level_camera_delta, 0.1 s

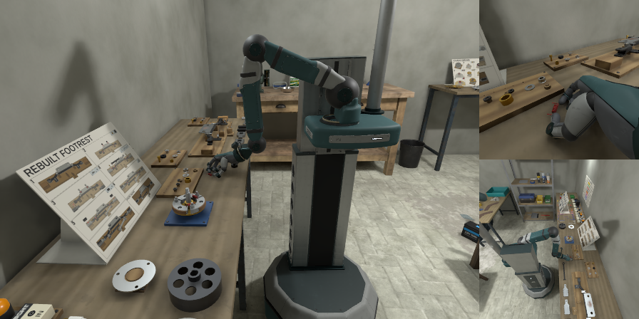R -142 508 1044, -59 68 -45, -60 1 80, 13, tips 17 27 106, 17 66 108, 6 44 67. Base. Camera 508, -2 39 92, 100 4 0

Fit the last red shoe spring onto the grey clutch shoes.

R500495500500500500497t500502499i500497499m500500500 B500500500
